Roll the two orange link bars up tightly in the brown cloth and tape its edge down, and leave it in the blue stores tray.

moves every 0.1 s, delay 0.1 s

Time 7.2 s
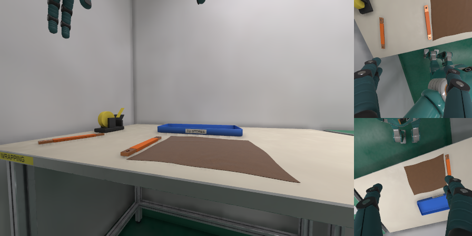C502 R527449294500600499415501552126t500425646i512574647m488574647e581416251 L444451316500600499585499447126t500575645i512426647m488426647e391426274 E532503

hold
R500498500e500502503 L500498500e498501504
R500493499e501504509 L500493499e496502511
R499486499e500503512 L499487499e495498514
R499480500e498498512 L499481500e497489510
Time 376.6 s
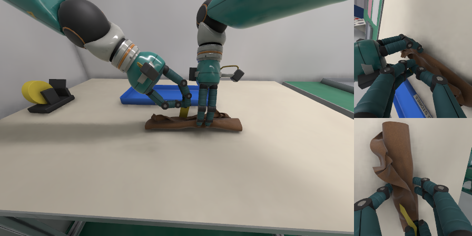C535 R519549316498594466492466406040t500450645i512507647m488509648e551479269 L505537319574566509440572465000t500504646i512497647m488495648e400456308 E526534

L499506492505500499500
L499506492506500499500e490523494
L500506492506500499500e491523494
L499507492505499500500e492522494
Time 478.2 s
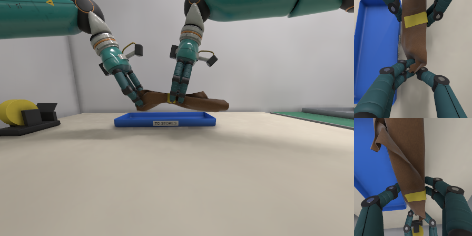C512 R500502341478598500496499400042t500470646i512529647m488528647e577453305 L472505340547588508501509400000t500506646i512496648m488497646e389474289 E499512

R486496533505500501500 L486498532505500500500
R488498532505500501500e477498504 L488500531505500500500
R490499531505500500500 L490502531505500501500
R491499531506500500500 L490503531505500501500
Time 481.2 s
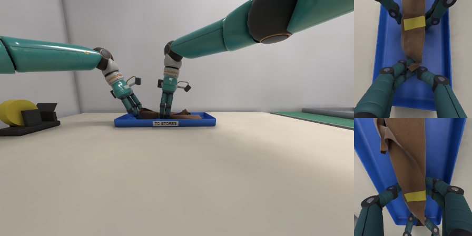C512 R490522370486599504497504400041t500470645i512529647m488528646e543465308 L462522369547587513501514401000t500506646i512496648m488498646e401481296 E499512

L500502499
hold
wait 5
R500499500
R500500500
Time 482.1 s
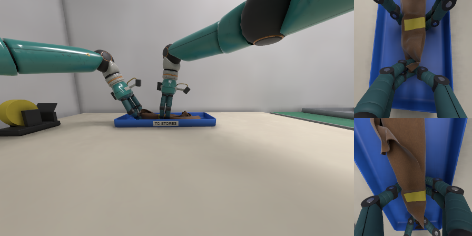C512 R490524370488599503496503400041t500470645i512529647m488528646e540466307 L462523369547588511501512401000t500506646i512496648m488498646e401482296 E499512

R500501500
R500501500
R500502500
R500502500500499500500
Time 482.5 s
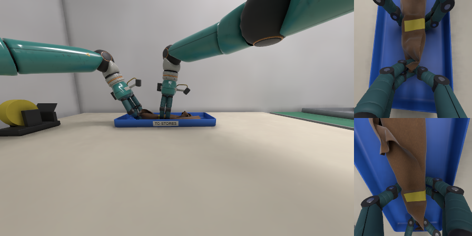C512 R490525370488599503496503400041t500470645i512529647m488528646e540466307 L462523369547588511501512401000t500506646i512496648m488498646e401482296 E499512

R500499500500500500500 L500500500
hold
hold
hold
hold
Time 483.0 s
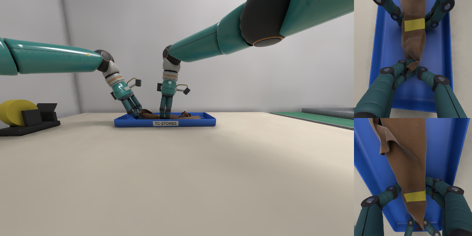C512 R490525370488599503496502400041t500470645i512529647m488528646e540466307 L462523369547588511501512401000t500506646i512496648m488497646e401482296 E499512

hold
Lt500478488i500520490m500514493
Lt500484492i500515493m500510496
Lt500488494i500512495m500507497
hold
Lt500486493i500513494m500508496
hold
Lt500485493i500514494m500509496
hold
R500500500500499500500t500522493i500483496m500484496 Lt500489494i500509495m500505497
Rt500509497i500494498m500495498 Lt500505498i500494498m500490500
Rt500495500i500506500m500507500 Lt500521500i500478499m500481501
Rt500491500i500509500m500510500 Lt500525500m500474501
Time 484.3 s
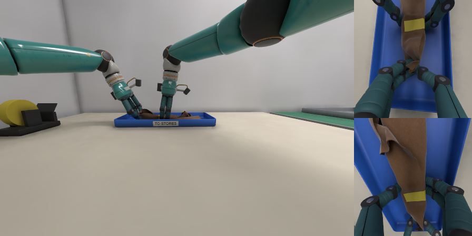C512 R490525370488599503497502400042t500469645i512529647m488528646e540466307 L462523369547588511501512401000t500508645i512494647m488494646e401482296 E499512

Rt500490500i500511500m500511500 Lt500521501i500478500m500478501
Rt500493500i500507500m500507500
Rt500498500i500502500m500503500 Li500493500m500494500
Rm500500501 Lt500501500
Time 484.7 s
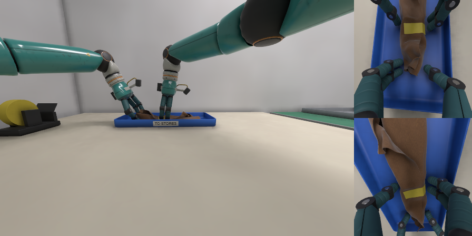C512 R490525370488599503497503400061t500460645i512539647m488539646e540466307 L462523369547588511501512401045t500532646i512470647m488469647e401482296 E499512

Rm500499500
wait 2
R500500500
hold
L500499500t500501500
hold
R500499500
R500495500 L499496500
